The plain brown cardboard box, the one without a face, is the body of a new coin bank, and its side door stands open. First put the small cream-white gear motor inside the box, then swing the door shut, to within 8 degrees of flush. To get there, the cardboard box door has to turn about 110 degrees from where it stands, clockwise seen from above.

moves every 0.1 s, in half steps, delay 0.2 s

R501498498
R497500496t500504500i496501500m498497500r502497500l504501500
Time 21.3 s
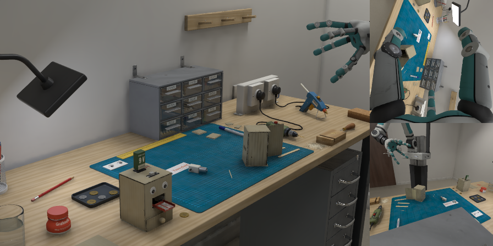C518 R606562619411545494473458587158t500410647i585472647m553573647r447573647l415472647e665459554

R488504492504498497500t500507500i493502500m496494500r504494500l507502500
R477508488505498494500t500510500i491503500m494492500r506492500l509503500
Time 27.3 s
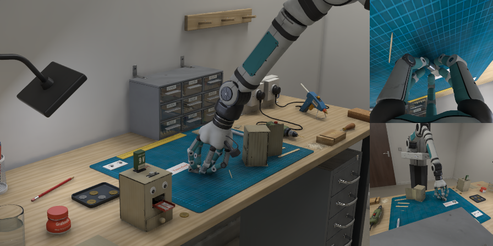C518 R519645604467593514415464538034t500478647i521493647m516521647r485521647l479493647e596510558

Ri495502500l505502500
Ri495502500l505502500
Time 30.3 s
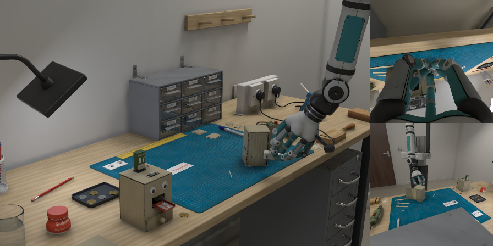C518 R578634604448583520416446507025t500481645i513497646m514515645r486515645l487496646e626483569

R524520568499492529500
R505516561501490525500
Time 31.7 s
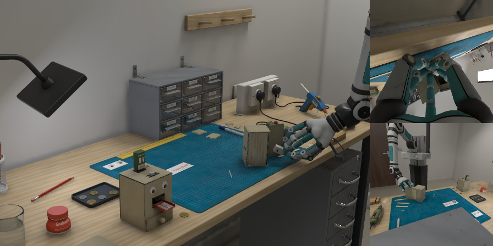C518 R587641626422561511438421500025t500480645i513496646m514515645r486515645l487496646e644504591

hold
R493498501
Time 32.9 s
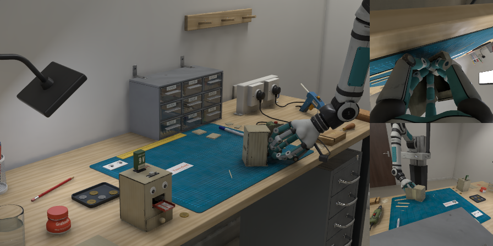C518 R575642628422562511438422499025t500480645i513496646m514515645r486515645l487496646e637508590

Rt500499500i501500500m500501500r500501500l499500500
Rr500501500
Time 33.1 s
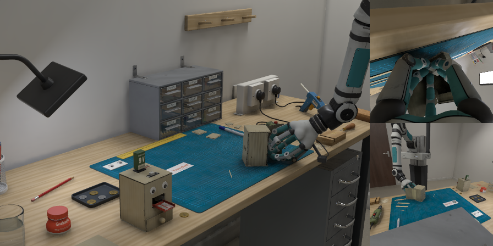C518 R575643628422562510438422499026t500479645i513496646m514515645r485515645l487496646e636508590

R501496498m501501500r499501500l500500499
Rt500499500i500499499m501501500r499501500l500499499
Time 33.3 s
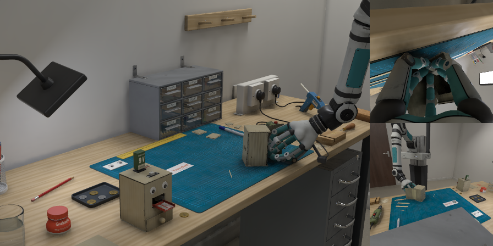C518 R575643628422562511438422499027t500479645i514496647m514516645r485516645l485496647e636508590

Ri501499499l499499499
hold
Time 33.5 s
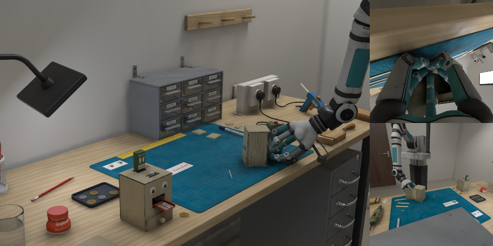C518 R575643628422562511438422499028t500479645i515496647m515516645r485516645l485496646e636508590

Rm500499500r501499500
R505496498501498498500m499499500
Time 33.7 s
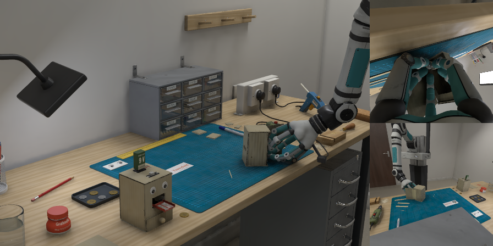C518 R575643628422562511438422499029t500478645i515495646m515517645r485517645l484495646e636508590

R509494500502496492500t500499500
R515492501503494486500t500499501i504498501m499502501r501501501l496498501
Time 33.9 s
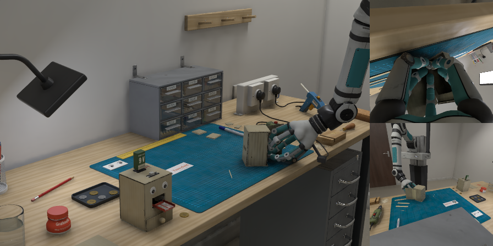C518 R575643628422562510438422499029t500478645i516495646m515516645r485516645l484495646e636508590

R521494499504492479500t500499502i500500501m499503502r501503502l500500501
R524498501504490475500t500503502i496501501m497500502r503500502l503501501
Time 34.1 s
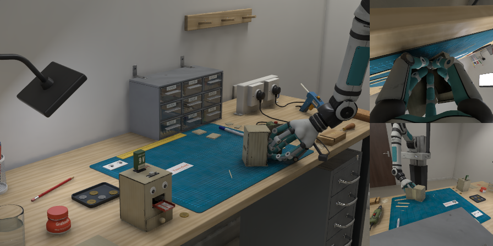C518 R576643628424565510435424497028t500477645i516495646m515516645r485516645l484495646e637507590

R524502501505490473500t500506501m496496501r504496501
R523504503504492475500t500509500i495502500m494492500r506493500l505502500
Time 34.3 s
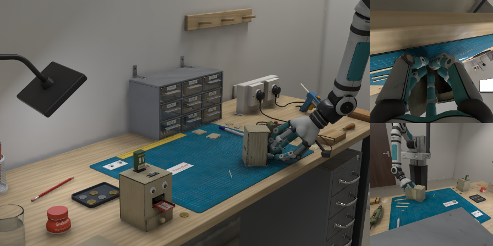C518 R578642628429570508429430494030t500477646i517494647m514518646r486518646l483494647e637504589

R521506499504492479500m496495499r504495499
R513504500503494486500t500506499m496495499r504495499
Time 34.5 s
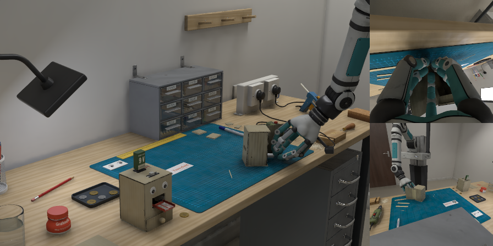C518 R582643629438578506422439490020t500482647i513496647m511515647r489514647l486495647e636501587

R509504500502496492500t500503498i495501497m497496498r503496498l505501498
R505502498t500506497i491503495m495492496r505493496l510503495
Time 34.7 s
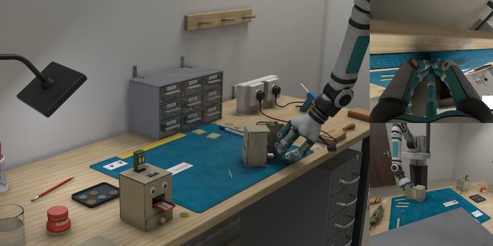C518 R583644629442582506419443487012t500486647i512496647m508512647r492512646l488496647e636500586

Rt500501500i500499500m499499500r501499500l501500500
Rt500502499i497501498m498497498r502498498l503501498
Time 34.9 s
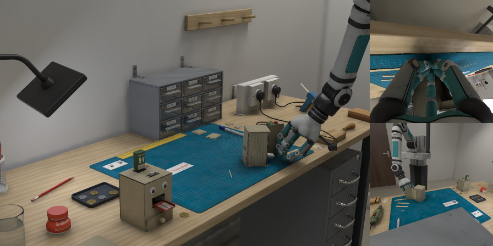C518 R584645629444582505418445486009t500487646i510497646m507510646r493510646l489496646e636500586

Rt500502499r502497498l503501498
Rt500501500i501500500m500499500r500499500l499500500
R496498498501502503500t500502499i497501498m498497498r501498499l503501498
R490498497500502504500l504501498
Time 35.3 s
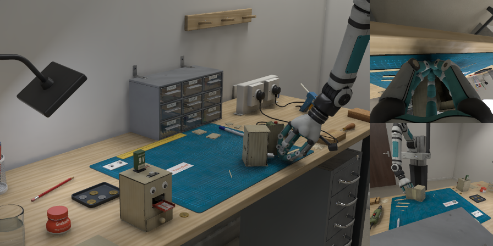C518 R584645629444582505418445486008t500488646i510497646m507509646r493510645l490497646e636500586

R487498495500500509500r502497498
R486498497501500512500i496501498
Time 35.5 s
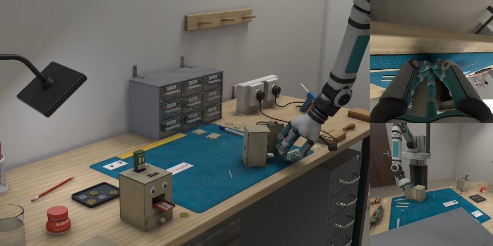C518 R583645629443582506418444487008t500488646i510497646m507510646r493510646l490497646e635501586

R487498498503502513500
R487498498503502513500
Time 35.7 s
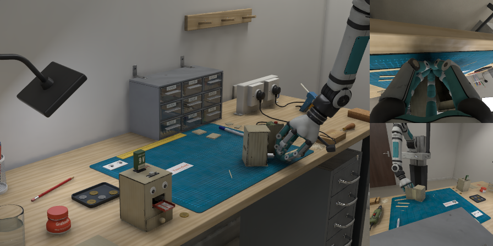C518 R581645629440580506420441487008t500488646i510497646m507509646r493510646l490497646e635502587

R486498497502502514500
R486498497502502514500
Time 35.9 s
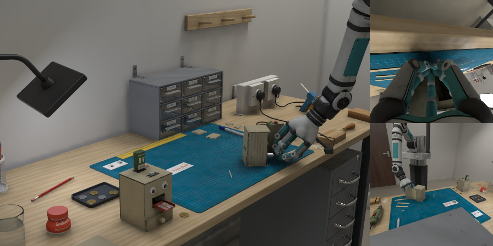C518 R580645629437578507422438487008t500488646i510497646m507509646r493510646l490497646e635502587

R487498498502502514500
R487498498502502514500
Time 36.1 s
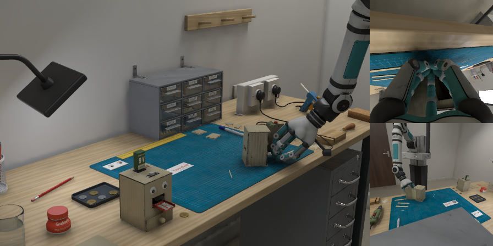C518 R578645629434574508425435487008t500488646i510497646m507509646r493509646l490497646e635504588

R487498495504502515500
R487498495504502515500
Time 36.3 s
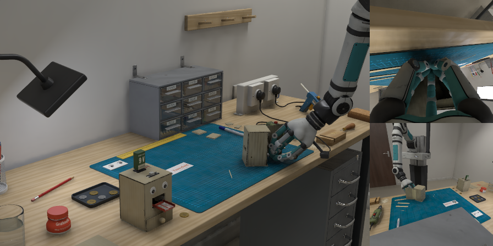C518 R576645629429570509429430487008t500488646i510497646m507509646r493509646l490497646e635506589

R488498496503502513500
R492498498502502510500
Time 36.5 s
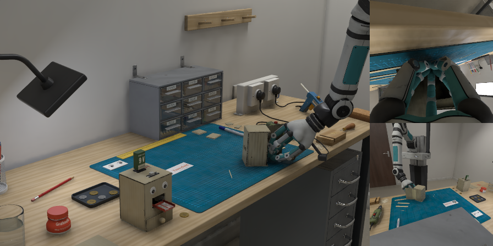C518 R574644628426566510433427487008t500488646i510497646m507509646r493509646l490497646e635508589

hold
hold
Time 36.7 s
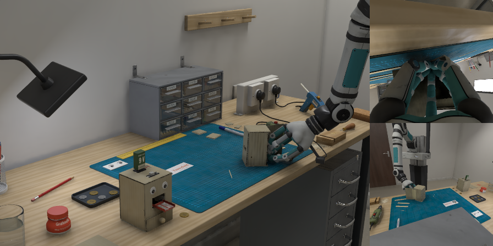C518 R572644628423563511436424487008t500488646i510497646m507509646r493509646l490497646e634509590

hold
hold
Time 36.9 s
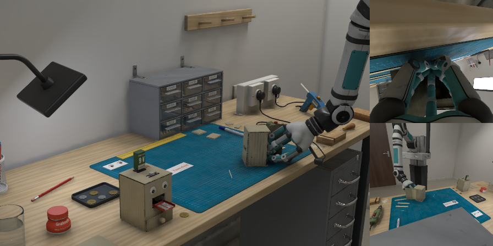C518 R572644628422562512437423487008t500488646i510497646m507509646r493509646l490497646e634510590

R513490496496502498500
R527482496494504495500
R538472497493506492500
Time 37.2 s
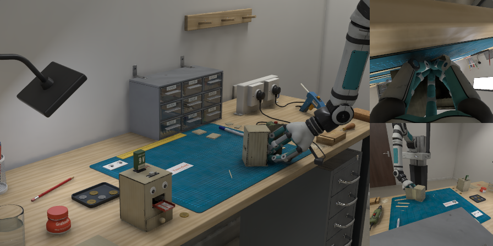C518 R572644628422562512437423487008t500488646i510497646m507509646r493509646l490497646e635509590

R543464495489506490500
R538450495488506489500
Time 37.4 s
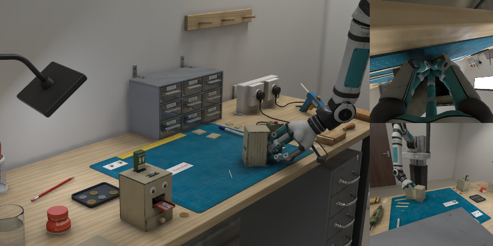C518 R576642628424564512435425490008t500488646i510497646m507509646r493509646l490497646e637505589

R532442498487506487500
R527438500487506487500
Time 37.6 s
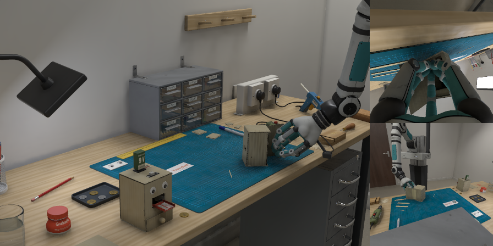C518 R579639627426566511433426494008t500488646i510497646m507509646r493509646l490497646e638502588

R522442500488506489500
R516454499491506491500
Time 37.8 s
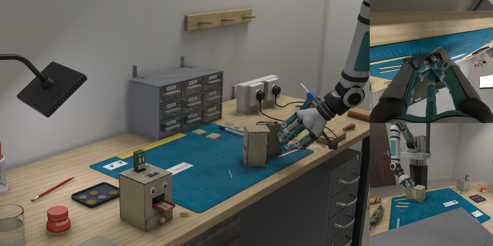C518 R584632627430571509429430500008t500488646i510497646m506509646r493509646l490497646e641492584

R512468499494504495500
R505482498
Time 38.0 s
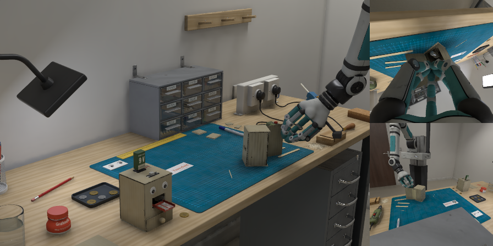C518 R586626627433574507426433505008t500488646i510497646m506509646r493509646l490497646e643487581

R503494499498500499500
hold
